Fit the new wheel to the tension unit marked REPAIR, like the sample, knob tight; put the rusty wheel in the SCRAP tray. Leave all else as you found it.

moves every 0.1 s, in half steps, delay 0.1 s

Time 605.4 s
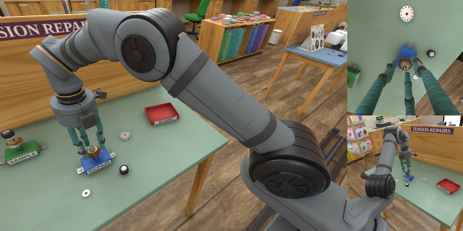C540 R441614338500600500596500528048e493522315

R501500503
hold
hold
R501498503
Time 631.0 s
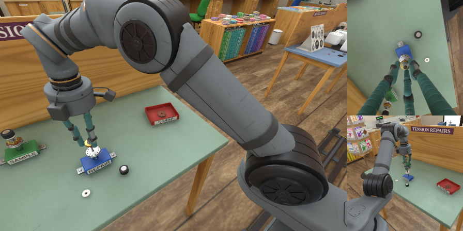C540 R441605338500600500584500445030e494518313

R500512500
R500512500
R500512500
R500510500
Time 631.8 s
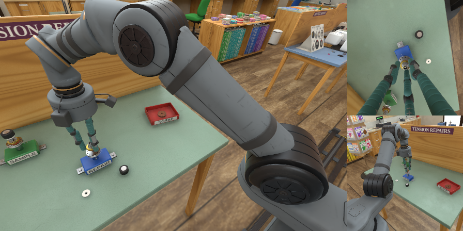C540 R441610338500600500584500445030e493519314

R500512500
R500512500
R500510500
R500508500
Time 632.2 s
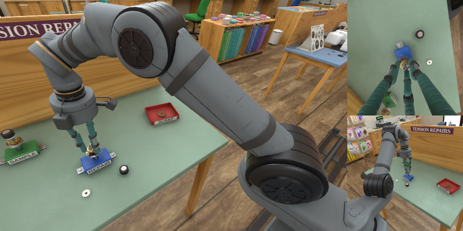C540 R441612338500600500584500445030e493520314

R500508500
R500506500
R500504500
R500502500
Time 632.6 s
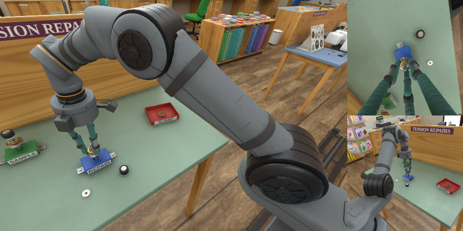C540 R441613338500600500584500445030e493521314

hold
hold
R500500500500500500513
hold
hold
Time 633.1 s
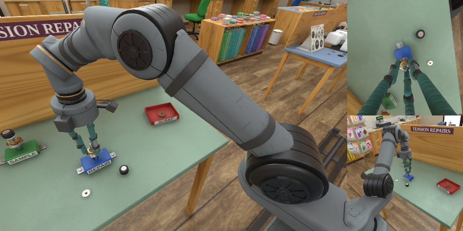C540 R441614338500600500584500445035e493521314

hold
hold
hold
R500492500
R500478500
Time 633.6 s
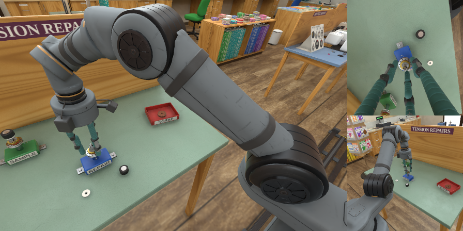C540 R441613338500600500584500445043e493521314

R500460500
R501446498
R499450483
R500468460
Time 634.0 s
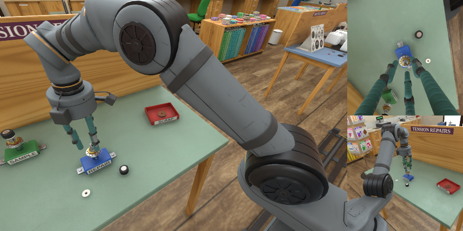C540 R441604337499600500584501445043e495517313

R502492435
R503516419
R501538416
R501554425498500499500
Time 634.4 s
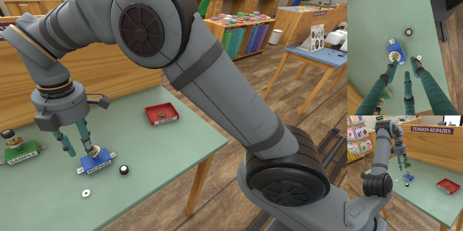C540 R442603325499600500584501445043e496512306

R500566439
R501572458
R501562477
R501544490
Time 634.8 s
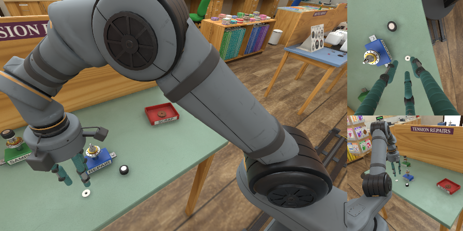C540 R442618311500600500584500445043e491516300

R501524498
R502510501
hold
hold
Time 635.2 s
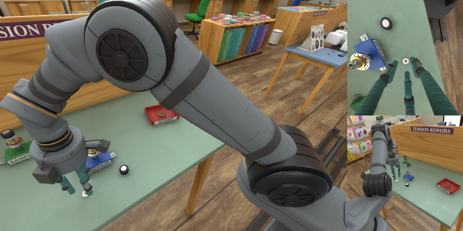C540 R442623311500600500584500445043e490517300

hold
R501518498
R503536497
R503540499
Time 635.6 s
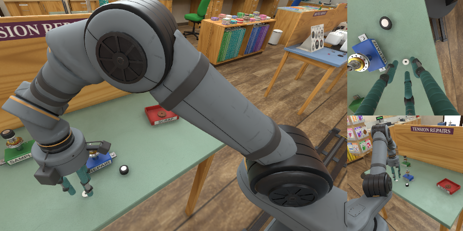C540 R442627310500600500584500445043e489519300

R502530501
R502514501
R500504500
hold
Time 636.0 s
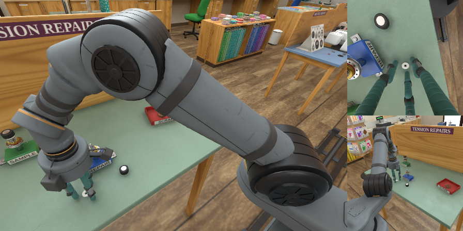C540 R442631310500600500584500445043e488521301

hold
R501500498500500500473
hold
hold
hold
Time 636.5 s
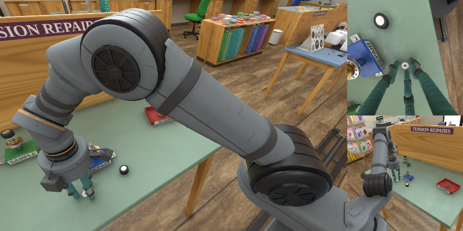C540 R442631310500600500584500445027e488521301

R502500501
R502496501
R500484500
R499466502
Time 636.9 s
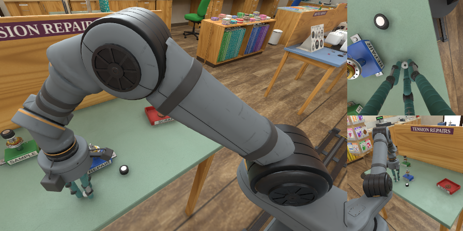C540 R442630310500600500584500445022e488520301

R499440508
R499422516
R500416532501500498500
R497420547
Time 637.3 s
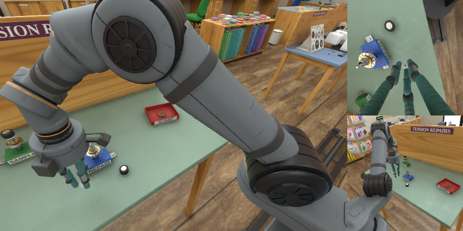C540 R442614314499600500584500445022e494513301

R495428568
R495446580
R496466585
R498486579
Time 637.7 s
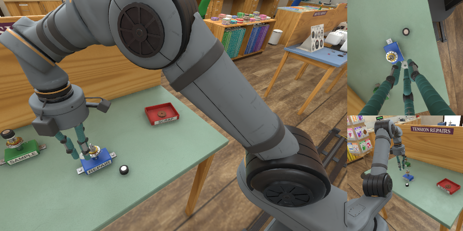C540 R442602330500600499584500445022e495514309

R497504556
R497514530502500501500
R498512512
hold
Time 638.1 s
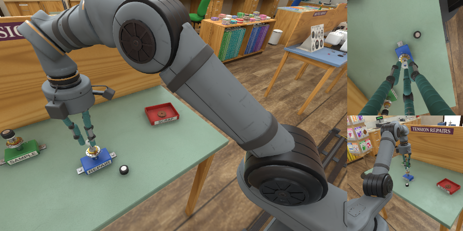C540 R441603338500600500584500445022e494518313

hold
hold
hold
R500504500
R500506500
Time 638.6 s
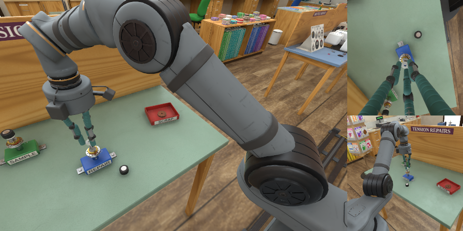C540 R441603338500600500584500445022e494518313

R500508500
R500508500
R500508500
R500508500
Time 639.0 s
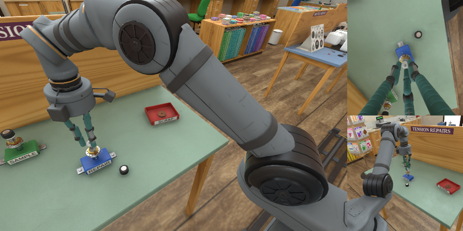C540 R441605338500600500584500445022e494518313

R500510500
R500510500
R500508500
hold
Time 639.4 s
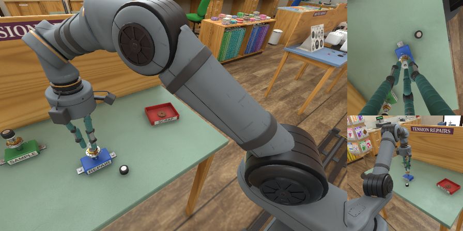C540 R441607338500600500584500445022e493519314

R500504500
R500504500
hold
hold
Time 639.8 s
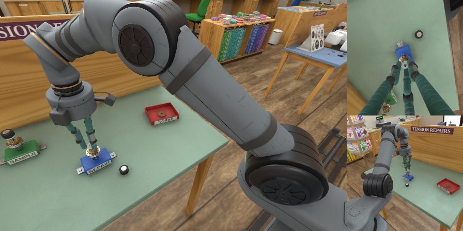C540 R441608338500600500584500445022e493519314

R500502500500500500526
hold
R500500500
hold
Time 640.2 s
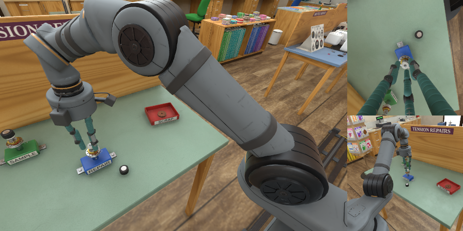C540 R441608338500600500584500445034e493519314

hold
hold
R500492500
R500480500
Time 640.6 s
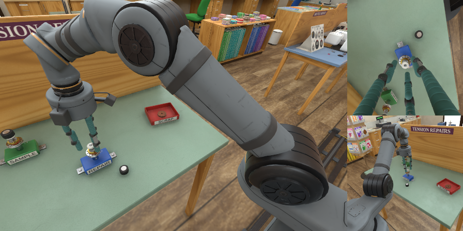C540 R441607338500600500584500445048e494519314

R511476497
R528486492
R548504488
R564522483
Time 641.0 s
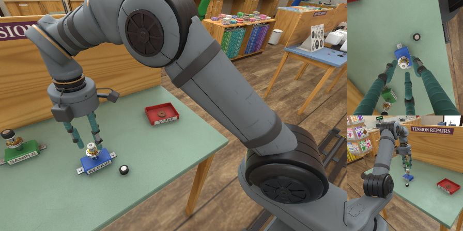C540 R447605336500600500584501445048e499513313

R572536479
R574548478
R567556480
R553562485
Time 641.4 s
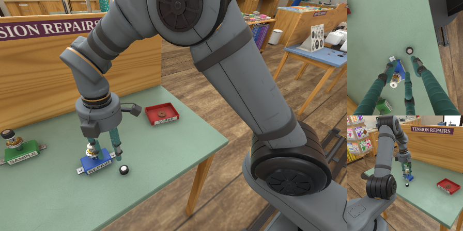C540 R460613332499600501584501445048e506507312

R533556489
R516542495
R504524499
R502510501
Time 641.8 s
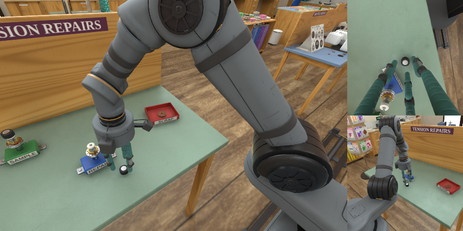C540 R467624330500600500584500445048e505509314

hold
hold
R500516500
R498532499
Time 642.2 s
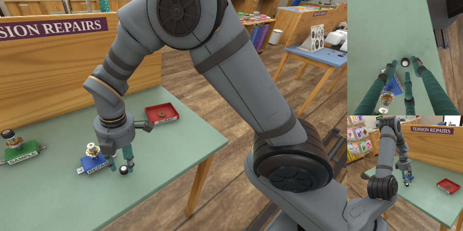C540 R467625330500600500584500445048e505509314

R500534500
R499524502
R500512500
hold
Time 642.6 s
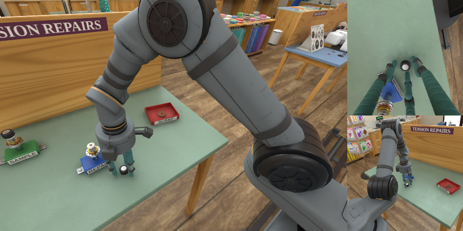C540 R466631330500600500584500445048e502513315

hold
hold
R502500501500500500471
R500500500
hold
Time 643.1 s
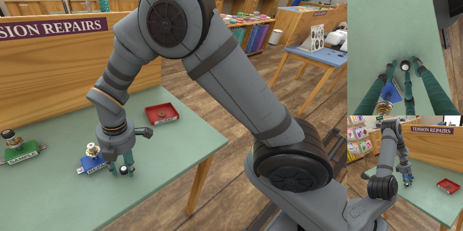C540 R466631330500600500584500445044e502512315

hold
hold
hold
hold
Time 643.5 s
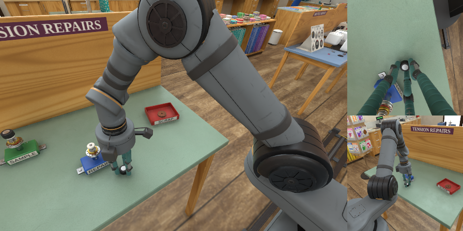C540 R466631330500600500584500445029e502512315

hold
R501498498
R501484498
R498466499500496500500
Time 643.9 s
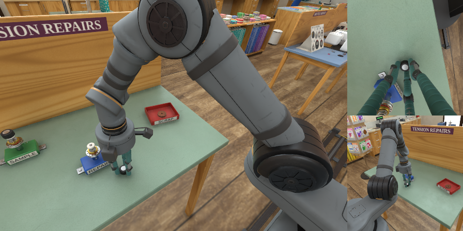C540 R466631330500600500584500445029e502512315

R493442502500480500500
R486426504498460499500
R472416508498440499500
R458418514501424498500
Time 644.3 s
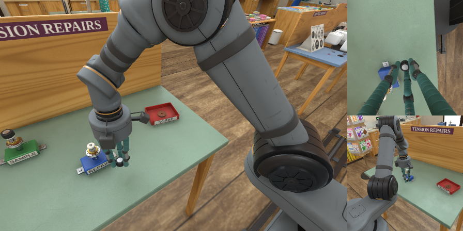C540 R464617331500600500593500464029e507507313

R440430519501416498500
R426444522500418500500
R421464523500432500500
R426484522502452501500
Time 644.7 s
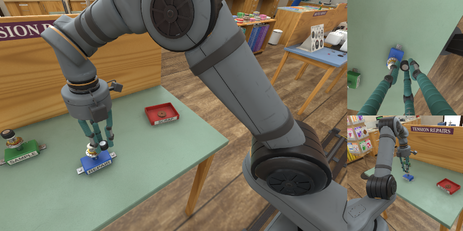C540 R451602335501600499597500522029e504509313

R447504515501474503500
R472516508499490502500
R490512505
hold
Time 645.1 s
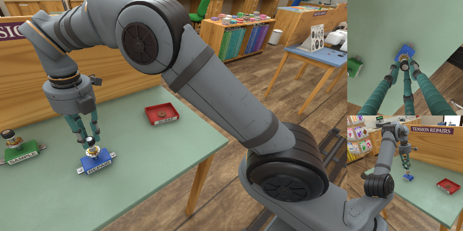C540 R442603338501600499592500538029e494519315

R498500499502500501500
hold
hold
hold
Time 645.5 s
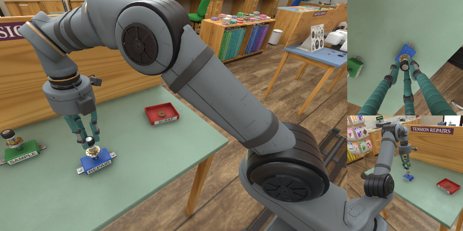C540 R442603338500600500592500538029e494519314

R500502500
R500504500
R500506500
hold
R500504500
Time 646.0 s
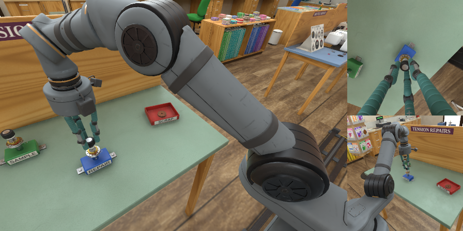C540 R442604338500600500592500538029e494519314

R500504500
R500504500
R499504502
hold
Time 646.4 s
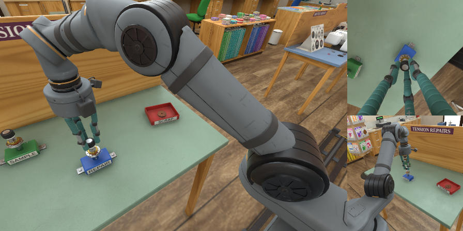C540 R441605338500600500592500539029e494519314

hold
R499502502500544500500
R499502502500588500500
R499502502500606500500
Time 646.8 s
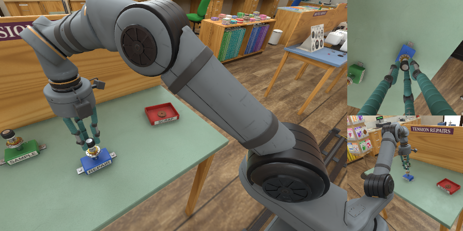C540 R441605338500600500598500517029e494519314

R499502502500608500500
R499502502500608500500
R499502502500608500500
R499502502499606502500
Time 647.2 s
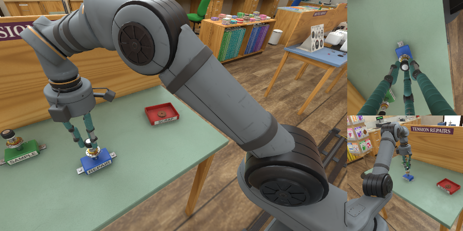C540 R442605338500600500574500433029e493518313

R499502502500608500500
R499502502500606500500
R499502502500606500500
R499502502500608500500
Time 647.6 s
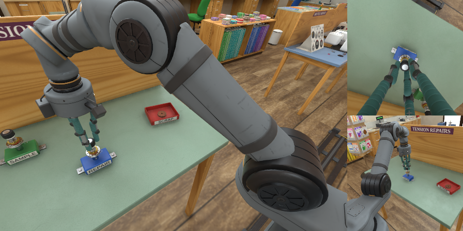C540 R441605338500600500514500401029e493518312

R499502502500608500500
R499502502500606500500
R499502502500606500500
R499502502500606500500
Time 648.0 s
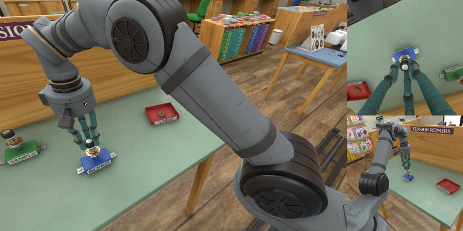C540 R441605337500600500438500422029e492517311

R499502502500606500500
R501502503500608500500
R501502503500606500500
R501502503500608500500
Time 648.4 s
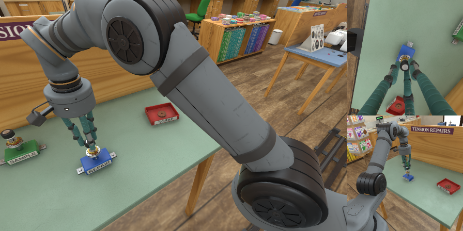C540 R441605338500600500400500501029e492517309

R499502502500608500500
R499502502500606500500
R499502502500606500500
R501500503500606500500
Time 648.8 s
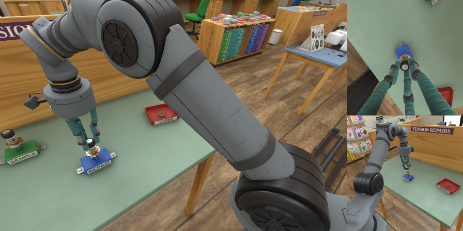C540 R441605338500600500424500565029e491517308

R499500502500606500500
R499498502500606500500
R499496502500606500500
R499496502500606500500
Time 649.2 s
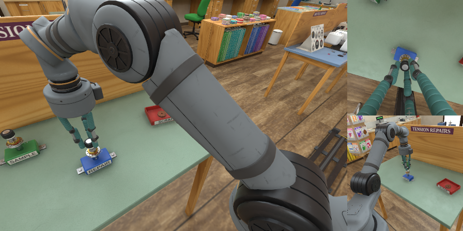C540 R442605338501600500504500600029e490518306

R499494502500600500500
R499494502500564500500
hold
hold
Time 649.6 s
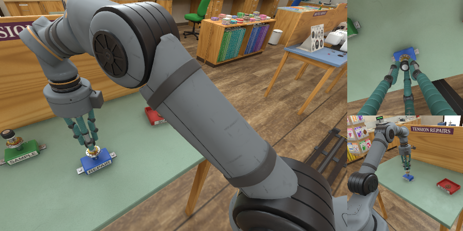C540 R442605338501600500550500586029e489519305

hold
R500500500500500500500
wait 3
R499496502500486500510
R499494502500470500500
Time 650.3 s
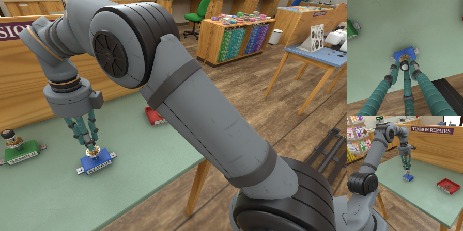C540 R442605338501600500548500588029e489519305

R499494502500438500500
R500498500500406500500
R500502500500392500500
R501502498498388499500
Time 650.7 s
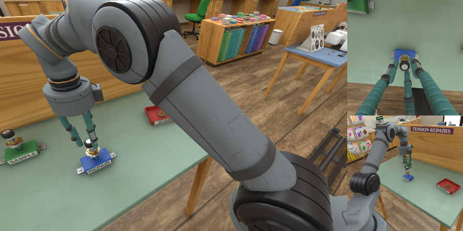C540 R441604338501600501498499600039e490518306

R501500498498390499500
R500500500499388502500
R500500500499388502500
R500500500500390500500
